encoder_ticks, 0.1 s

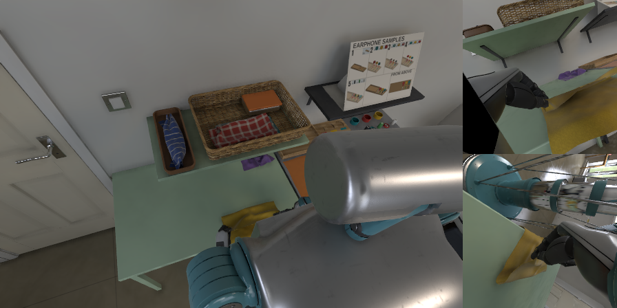R joints 3 37 -48 85 83 -44 -162, 269 -139 54, 57 45 -68, -78 57 -27, 0, tips 10 50 121, 20 40 122, 3 54 127. L joints -20 11 -24 65 6 38 19, 269 108 55, 53 -48 -70, -80 0 -60, 0, tips 15 -42 126, 22 -49 125, 6 -47 126. Torso joints 479. Base. Camera -12 260 1095, 53 -24 -81, -33 -94 6
2079,2474,1506,3019,2998,1551,200,0,10,50,121,20,40,122,3,54,127,1817,2168,1773,2788,2112,2480,2268,0,15,-42,126,22,-49,125,6,-47,126,479,0,0,2048

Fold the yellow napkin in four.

2056,2469,1508,3011,3001,1576,167,0,18,69,112,19,31,117,5,41,120,1843,2155,1761,2687,2104,2587,2273,0,18,-72,112,19,-30,116,5,-38,120,479,0,0,2048
